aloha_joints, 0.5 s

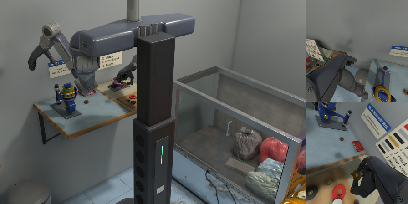R joints 22 9 2 101 31 -88 -53, 447 -253 76, 0 0 -100, 82 57 0, 16, tips 17 25 107, 17 67 108, 6 44 66, -10 41 59, -22 40 54. L joints -25 49 30 110 -36 -115 21, 500 214 301, 8 -28 -96, -72 -68 14, 96, tips 15 12 123, 21 -106 124, 4 -106 125, -13 -107 122, -28 -104 102. Torso joints 688. Base. Camera -1107 882 987, 66 -58 -47, -65 -76 2
[-0.436, 0.856, 0.515, 1.913, -0.623, -2.016, 0.360, 1.00, 0.015, 0.012, 0.123, 0.021, -0.106, 0.124, 0.004, -0.106, 0.125, -0.013, -0.107, 0.122, -0.028, -0.104, 0.102, 0.380, 0.164, 0.028, 1.755, 0.536, -1.543, -0.928, 0.16, 0.017, 0.025, 0.107, 0.017, 0.067, 0.108, 0.006, 0.044, 0.066, -0.010, 0.041, 0.059, -0.022, 0.040, 0.054, 0.688, 0.000, 0.000, 0.000]

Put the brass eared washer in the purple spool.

[-0.436, 0.856, 0.515, 1.914, -0.623, -2.016, 0.360, 1.00, 0.015, 0.012, 0.123, 0.021, -0.106, 0.124, 0.004, -0.106, 0.125, -0.013, -0.107, 0.122, -0.028, -0.104, 0.102, 0.308, 0.225, 0.015, 1.710, 0.332, -1.373, -0.530, 0.12, 0.017, 0.026, 0.106, 0.018, 0.063, 0.106, 0.006, 0.044, 0.066, -0.010, 0.041, 0.060, -0.021, 0.040, 0.055, 0.688, 0.000, 0.000, 0.000]
